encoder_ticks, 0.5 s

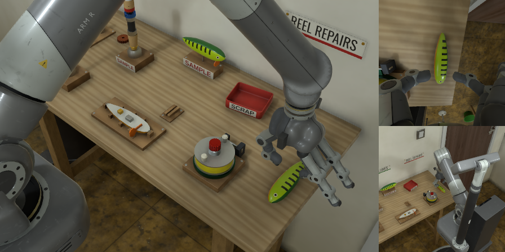R joints 2 50 -30 99 19 45 33, 576 -251 53, 0 -7 -100, -2 -100 7, 47, tips 0 -36 158, 30 125 157, 0 34 160, -30 124 157. Torso joints 773. Camera -52 -466 830, 54 44 -71, 63 -78 -1
2070,2613,1711,3170,2265,2556,2425,47,0,-36,158,30,125,157,0,34,160,-30,124,157,773

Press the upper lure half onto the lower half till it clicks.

2092,2658,1738,3163,2301,2508,2421,47,0,-36,158,30,124,157,0,34,160,-30,124,158,773
